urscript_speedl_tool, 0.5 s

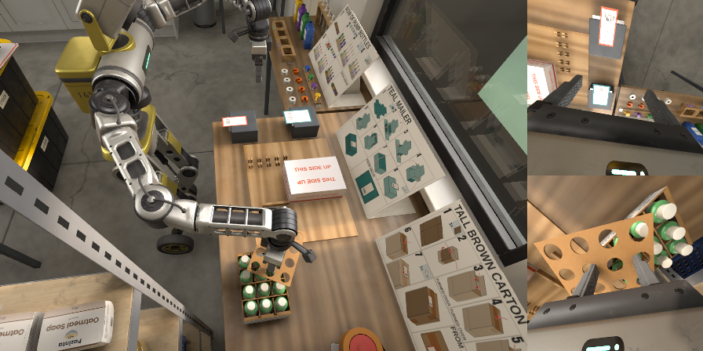R 63 814 255, -2 100 -5, -34 -6 -94, 60. L 2 654 893, 0 100 0, -8 0 100, 110. Base. Camera 948, 3 84 55, 100 -4 0

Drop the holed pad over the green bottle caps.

speedl(in_tool([-0.010, 0.147, -0.006, 0.09, 0.03, -0.89]), a=5) # right
rq_move(124) # right
speedl(in_tool([0.000, 0.000, 0.000, 0.00, 0.00, 0.00]), a=5) # left
rq_move(0) # left
set_base([0.000, 0.000, 0.000])
